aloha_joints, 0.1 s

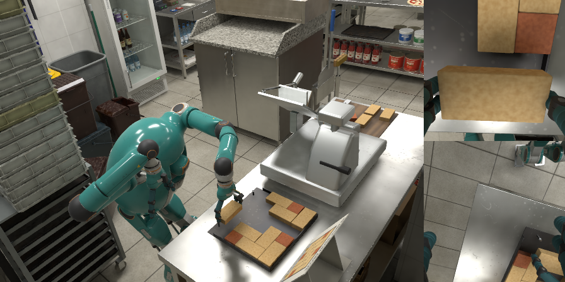R joints 134 118 -66 128 131 -115 -40, 271 -359 261, 0 0 -100, 0 100 0, 126, tips 0 -75 146, 12 74 147, -12 74 147. L joints 124 5 -69 54 -87 97 -35, 462 -193 96, -1 1 -100, -36 -93 0, 105, tips 0 61 146, 12 -61 147, -12 -61 147. Torso joints 404. Base. Camera 918 -1196 1190, -36 75 -56, 92 36 -12
[2.172, 0.079, -1.198, 0.945, -1.523, 1.693, -0.609, 0.83, 0.000, 0.061, 0.146, 0.012, -0.061, 0.147, -0.012, -0.061, 0.147, 2.335, 2.052, -1.151, 2.237, 2.284, -2.001, -0.702, 1.00, 0.000, -0.075, 0.146, 0.012, 0.074, 0.147, -0.012, 0.074, 0.147, 0.404, 0.000, 0.000, 0.000]

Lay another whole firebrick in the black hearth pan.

[2.176, 0.073, -1.197, 0.929, -1.527, 1.685, -0.619, 0.72, 0.000, 0.031, 0.146, 0.012, -0.037, 0.148, -0.012, -0.037, 0.148, 2.335, 2.052, -1.151, 2.237, 2.285, -2.000, -0.702, 1.00, 0.000, -0.075, 0.146, 0.012, 0.074, 0.147, -0.012, 0.074, 0.147, 0.404, 0.000, 0.000, 0.000]
